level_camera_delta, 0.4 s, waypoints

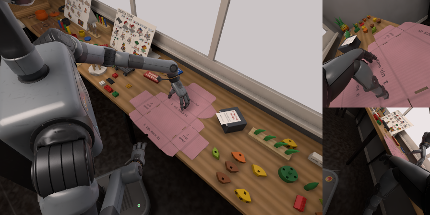R -119 955 386, 13 98 12, -5 -11 99, 96, tips 17 -37 106, 32 130 106, 6 131 107, -21 131 104. L 90 871 725, -10 99 -8, -70 -1 71, 96, tips 17 13 121, 29 -106 123, 6 -107 124, -18 -107 121. Base. Camera 1710, 0 79 62, 100 0 0

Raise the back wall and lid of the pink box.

R505503503499500501500t500500500i500501500m500500500r500500500 L502506500500499500500t500500500i500501501m500500500r500500500 B500500500
